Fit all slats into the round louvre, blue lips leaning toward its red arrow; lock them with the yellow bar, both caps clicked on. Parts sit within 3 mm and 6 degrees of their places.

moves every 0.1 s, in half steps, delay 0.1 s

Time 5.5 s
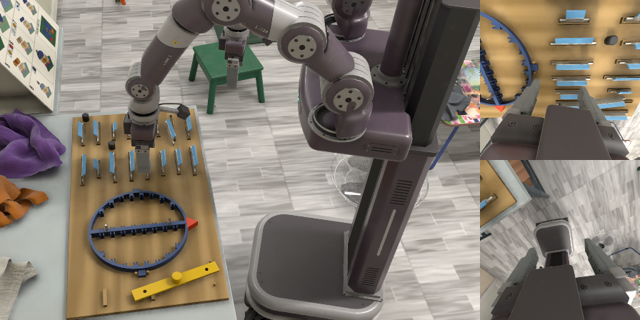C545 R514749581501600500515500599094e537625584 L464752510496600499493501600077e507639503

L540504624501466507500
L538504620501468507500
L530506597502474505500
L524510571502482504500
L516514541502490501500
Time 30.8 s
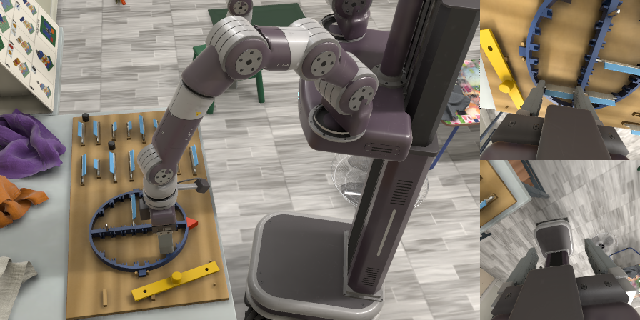C545 R514749581501600500515500599094e537625584 L477760448503600500482500598058e511646466

L502488501
L502478501
L502470504
L501468510
L494472531501500503500
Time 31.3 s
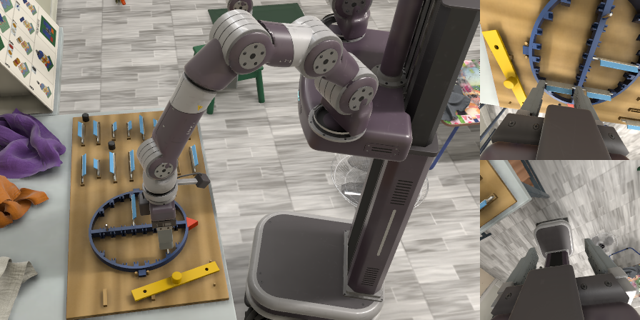C545 R514749581501600500515500599094e537625584 L477755449503600500482500598058e513642468

L484482560500500504500
L475490596498500503500
L469494623499500506500
L465496634500500509500
L467498635501500507500
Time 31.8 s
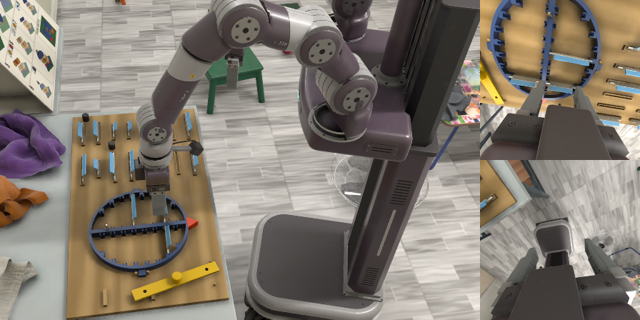C545 R514749581501600500515500599094e537625584 L469752475498600498482501598058e511639484

L467500635501500507500
L467500626501500507500
L473504604502500505500
L481508579502500505500
L490512545
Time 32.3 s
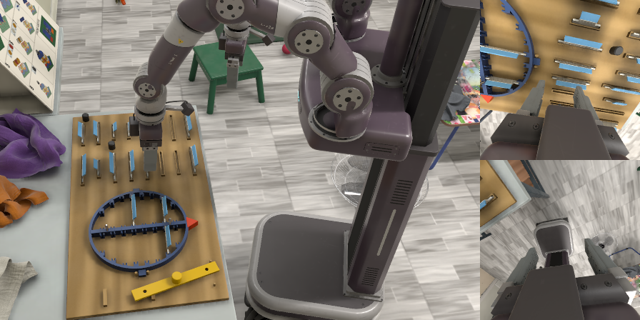C545 R514749581501600500515500599094e537625584 L462754505493600497482501598058e508641503

L496510519
L500508504
hold
hold
L502498501
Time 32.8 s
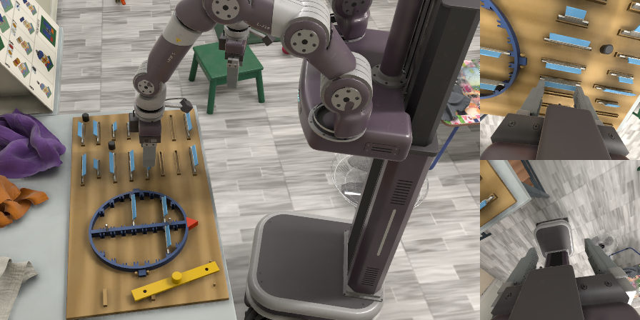C545 R514749581501600500515500599094e537625584 L461756508492600498482501598058e507643504

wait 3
L500498500500500500519
hold
hold
L503498499
hold
hold
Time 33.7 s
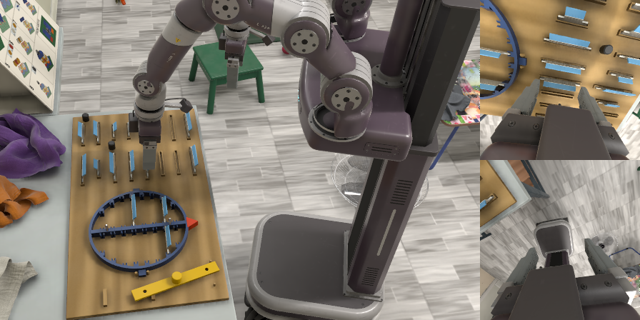C545 R514749581501600500515500599094e537625584 L461756507492600498482501598077e507643504

hold
L502510501499500502500
L500522500
L500524500499500502500
L503520499
L504510500
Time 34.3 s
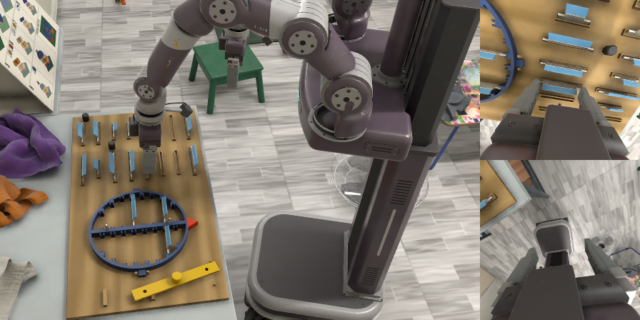C545 R514749581501600500515500599094e537625584 L461761507491600497482501598077e505646504

hold
L503498499
hold
hold
hold
L502498501500500500487
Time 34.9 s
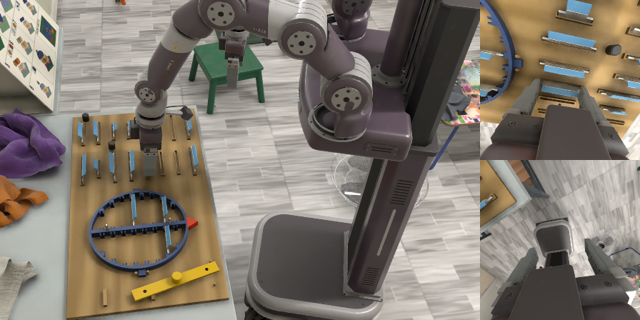C545 R514749581501600500515500599094e537625584 L461761507491600497482501598077e505646504

hold
hold
L503498499500500500492
hold
L502498501
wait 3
L503484499
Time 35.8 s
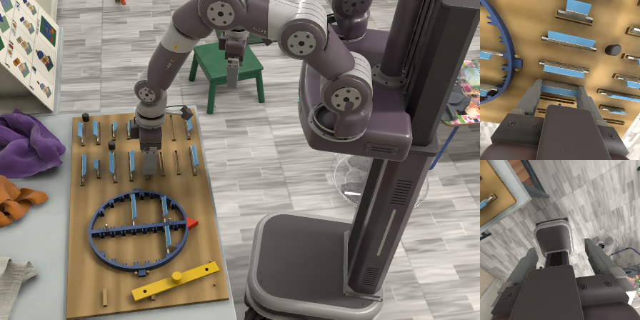C545 R514749581501600500515500599094e537625584 L461761507492600497482501598069e505646504

L501470498
L503456490
L507448476
L514458443501500498500
L518474411500500496500
